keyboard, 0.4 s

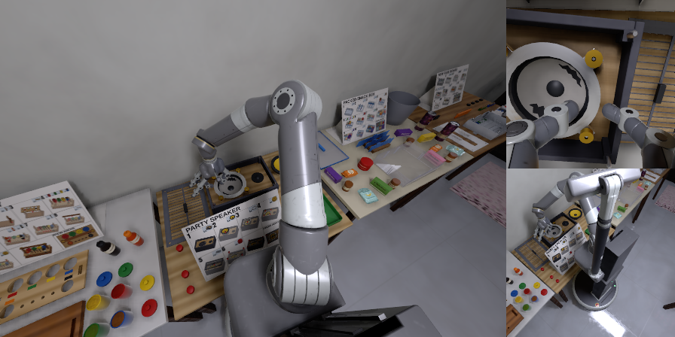R -186 755 533, 0 100 -1, -91 -1 -40, 30, tips 0 -28 175, 30 119 162, 0 25 178, -30 119 162. Base. Camera 940, 0 77 64, 100 0 0

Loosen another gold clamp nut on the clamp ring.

> a23 f2 w58 e21 index 0 2 -2 ring 0 1 -1
